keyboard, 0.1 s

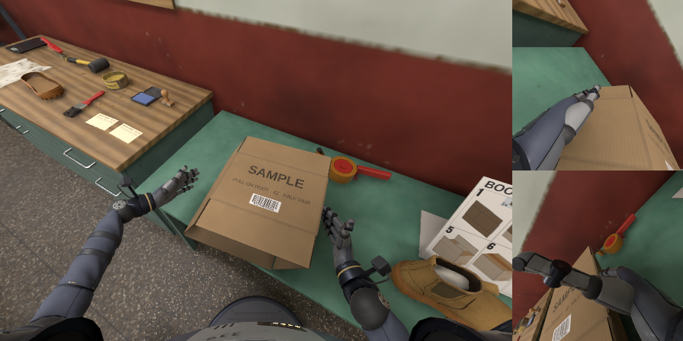R 158 536 242, -73 12 67, 67 29 68, 96, tips 122 1 32, 22 114 120, 3 111 125, -15 113 120, -30 109 99. L -206 593 383, 99 12 0, 3 -29 -96, 31, tips 62 -101 74, 27 -142 99, 4 -152 104, -17 -142 100, -40 -122 87. Base. Head 0 52. Camera 1462, 0 79 62, 100 0 0

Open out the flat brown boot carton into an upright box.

R> x2 thumb 0 1 0 L> x2 thumb -2 -1 1 index 0 -1 -1
